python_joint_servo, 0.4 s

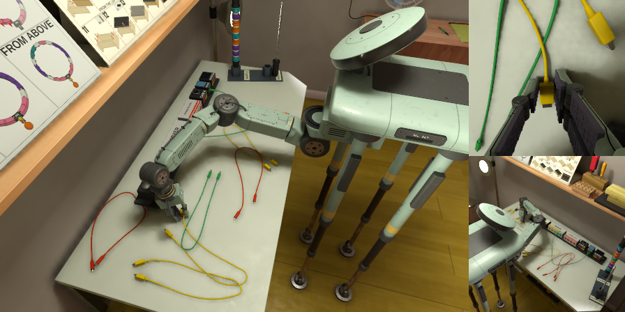R joints -3 106 -99 76 117 -93 140, 638 372 23, -19 -10 -98, 87 45 -21, 21. Torso joints 582. Base. Camera 262 877 984, 21 -64 -73, -95 -31 -1
arm.servo_j([-0.051, 1.842, -1.725, 1.331, 2.035, -1.630, 2.437])
arm.gripper.move(0.021)
torso.move(0.582)
base.move(0.000, 0.000, 0.000)

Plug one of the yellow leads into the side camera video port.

arm.servo_j([0.054, 1.904, -1.717, 1.579, 1.914, -1.428, 2.570])
